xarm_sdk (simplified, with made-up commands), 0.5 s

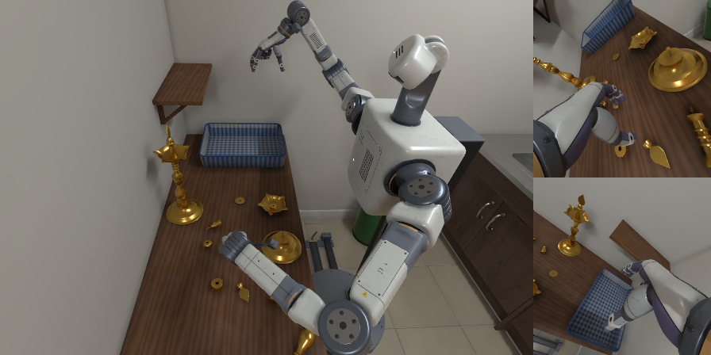R 393 -486 1321, 0 0 -100, 100 0 0, 96, tips 15 -12 123, 24 105 124, 6 106 125, -10 40 66, -21 39 60. L 502 113 906, -1 0 -100, -9 100 0, 68, tips 15 -5 124, 24 -88 125, 6 -88 125, -10 -41 66, -21 -39 60. Base. Camera 482 669 1721, -7 -76 -64, -100 6 4
right.set_servo_cartesian([392.8, -485.9, 1320.7, 180.0, 0.0, 90.0])
right.set_gripper_position(850)
right.move_thumb(15.1, -12.3, 123.0)
right.move_index(23.9, 105.4, 124.4)
right.move_middle(6.1, 106.3, 125.3)
right.move_ring(-9.6, 39.7, 66.3)
right.move_little(-21.2, 38.9, 59.8)
left.set_servo_cartesian([502.4, 113.0, 906.5, 180.0, -0.4, -175.1])
left.set_gripper_position(603)
left.move_thumb(14.7, -5.2, 124.4)
left.move_index(24.1, -88.3, 125.4)
left.move_middle(6.1, -88.4, 125.2)
left.move_ring(-9.6, -40.7, 66.2)
left.move_little(-21.3, -39.3, 59.6)
base.move(0.0, 0.0, 0.0)

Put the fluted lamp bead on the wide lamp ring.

right.set_servo_cartesian([392.8, -485.8, 1320.8, 180.0, 0.0, 90.0])
right.move_thumb(14.9, -12.0, 123.1)
right.move_index(23.6, 105.5, 124.3)
right.move_ring(-9.6, 39.9, 66.4)
right.move_little(-21.0, 38.9, 59.7)
left.set_servo_cartesian([583.9, 154.8, 860.8, 179.9, -0.2, -150.5])
left.set_gripper_position(604)
left.move_thumb(14.7, -5.5, 124.4)
left.move_index(24.0, -89.0, 125.3)
left.move_middle(6.0, -88.3, 125.1)
left.move_ring(-9.6, -40.7, 66.4)
left.move_little(-20.6, -39.5, 59.2)
base.move(0.0, 0.3, 0.0)
